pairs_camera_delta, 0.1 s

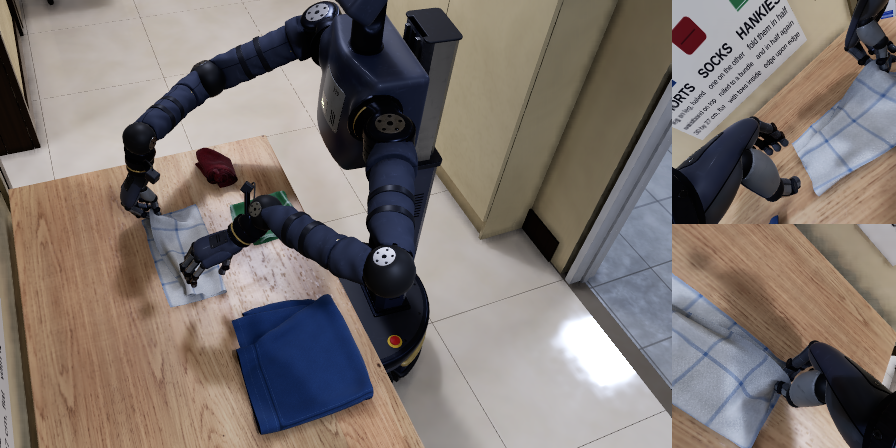R -448 -26 1620, 37 49 79, -80 60 1, 0, tips 17 44 123, 23 52 126, 8 50 127, -13 47 122, -27 48 109. L -284 104 1440, -20 68 70, 95 -5 32, 49, tips 15 -15 124, 21 -79 125, 4 -79 125, -12 -79 122, -28 -81 109. Base. Camera 2046, 6 -67 -74

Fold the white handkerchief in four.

R: position x=+0 y=+0 z=+1 rotation rx=+0.5 ry=+0.3 rz=-0.3 thumb thumb_x=+3 thumb_y=+29 thumb_z=-16 index index_x=-5 index_y=-20 index_z=-9 middle middle_x=-3 middle_y=-12 middle_z=-6 ring ring_x=+0 ring_y=+0 ring_z=+0 little little_x=+0 little_y=+0 little_z=+0 | L: position x=+3 y=-6 z=-9 rotation rx=-0.2 ry=+1.3 rz=+1.4 thumb thumb_x=+0 thumb_y=+0 thumb_z=+0 index index_x=-1 index_y=-1 index_z=-1 middle middle_x=+0 middle_y=+0 middle_z=+0 ring ring_x=+0 ring_y=+0 ring_z=+0 little little_x=+0 little_y=+0 little_z=+0 | base forward=+0 left=+0 turn_left=+0.0
